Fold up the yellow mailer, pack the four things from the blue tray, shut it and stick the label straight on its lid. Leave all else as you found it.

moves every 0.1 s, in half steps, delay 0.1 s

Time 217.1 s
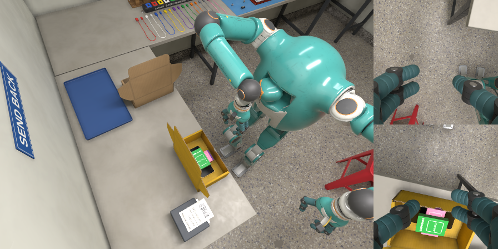C561 R558692350500600500570500428037t500472645i512526646m488527646e528627417 L617694263496600497444500583040t500529645i512472647m488472646e692641279

B491524481
B492521484
B493517487
B494513490
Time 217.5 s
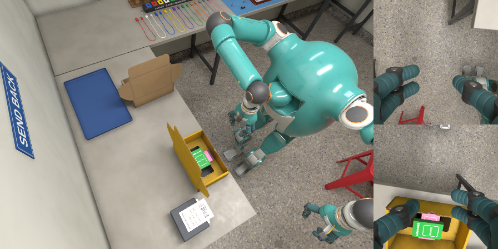C561 R564692348500600500566500425037t500472645i512526646m488527646e537627417 L618694258496600497449500586040t500529645i512472647m488472646e693641271

B496509492
B498506495
hold
hold
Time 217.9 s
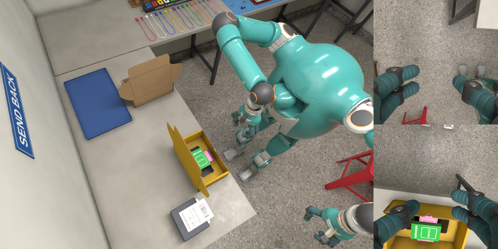C561 R566692347500600500564500423037t500472645i512526646m488527646e539627417 L618694256496600497451500587040t500529645i512472647m488472646e694641268

hold
hold
hold
hold
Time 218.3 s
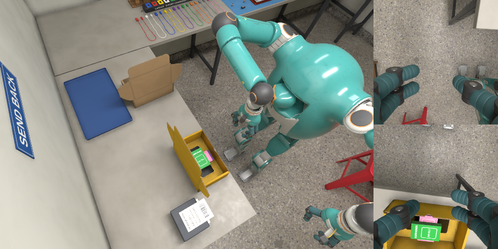C561 R566692348500600500564500424037t500472645i512526646m488527646e539627417 L618694257496600497451500587040t500529645i512472647m488472646e694641268

R500506500e490524495 L500506500
R500524500501500499500e466588488 L499524499501500499500e494518497
R499540499502500496500e451640477 L499540499503500497500e494524497
R499538499e458642473 L499538499e497512506
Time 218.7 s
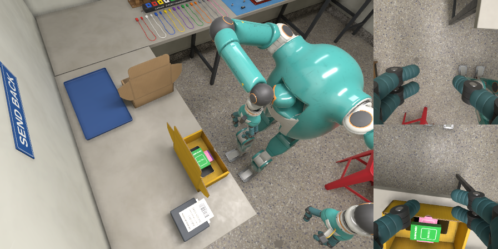C561 R566696347501600501565500424038t500472645i512526646m488527646e533644414 L618698256497600498450500587040t500529645i512472647m488472646e693644267

R500518500e477608475 L500516500499500501500e504486516
R503498503498500504500e492568480 L503496503497500503500e506476519
R504492502e500528489 L503490503497500503500e505480511
Re502508496
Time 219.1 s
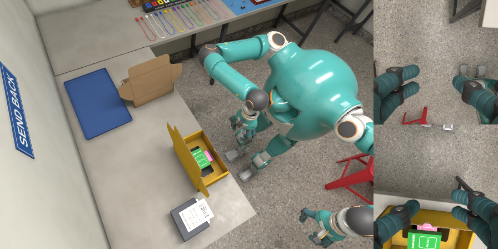C561 R566699347500600500565500424038t500472645i512526646m488527646e530660410 L618701256496600497451501587040t500529645i512472647m488472646e693641270

R499502499
hold
R497498500499498501500t500503500i500497500m500496500 L497502503t500496500i500504500m500504500
R480486497494488505500t500502500i500498500m500498500e497472517 L480504519498500504500i500505500m500505500
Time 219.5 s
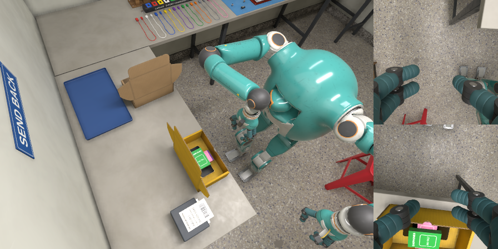C561 R566699347500600500565500424037t500472645i512526646m488527646e530660410 L618701256496600497450501587040t500529645i512472647m488472646e693641270

R462472495487476509500t500505499i500496499m500496499e493460531 L459506536495500510500t500496500i500504500
R452464493484468512500t500500501i500499500m500499500 L449506542494500511500t500495499i500504499m500504499
R451466494484468512500t500503500i500498500m500497500 L448508544494500511500t500499500i500501500m500501500
R452466493484468512500t500500501i500500501m500499501 L448508544494500511500t500495499i500505499m500504499
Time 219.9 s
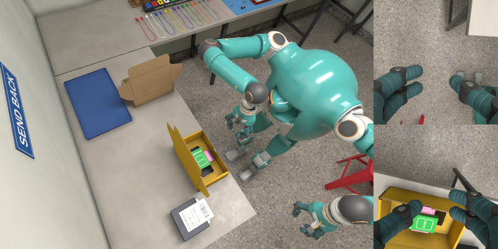C561 R557693346494599490578498437031t500475645i512523646m488524646e529654417 L609702264490599494451500587029t500524645i512477646m488478646e688654264

R452466493484468512500t500503499i500498500m500498500 L449508545494500511500t500501501i500499501m500499501
R452466493484468512500t500500501i500500501m500501500 L449508545495500510500
R451466494484468512500t500499500 L449508545495500510500
R451466494484468512500t500499500m500501500 L449508545494500511500i500499500m500499500
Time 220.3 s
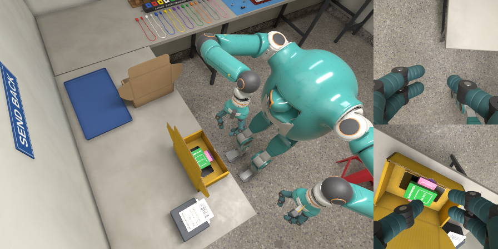C561 R547685344490597476591499458029t500477645i512523647m488523646e527653424 L597703273482598489450500587029t500524645i512478647m488477647e676665260

R452466493484470512500 L451508544494500511500
R452466493485470514500i500500499 L451508544495500513500
R451466494485468514500 L449506545495500513500
R451466494484468512500 L449506545494500511500
